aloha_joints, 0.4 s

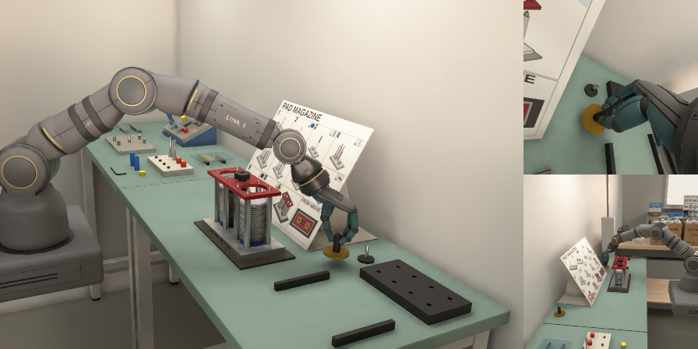R joints 21 48 -11 67 2 29 11, 610 -288 913, 0 -1 -100, 80 -60 1, 9, tips 13 27 104, 20 49 106, 6 48 106. Torso joints 525. Base. Camera 8 -1090 1340, 44 85 -29, 89 -46 3
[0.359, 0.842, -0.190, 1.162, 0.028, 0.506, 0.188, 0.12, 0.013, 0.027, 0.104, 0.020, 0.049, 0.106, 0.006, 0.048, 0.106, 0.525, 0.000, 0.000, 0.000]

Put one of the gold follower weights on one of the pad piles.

[0.347, 0.694, -0.200, 1.107, 0.017, 0.709, 0.179, 0.00, 0.015, 0.038, 0.101, 0.019, 0.043, 0.104, 0.005, 0.043, 0.103, 0.525, 0.000, 0.000, 0.000]
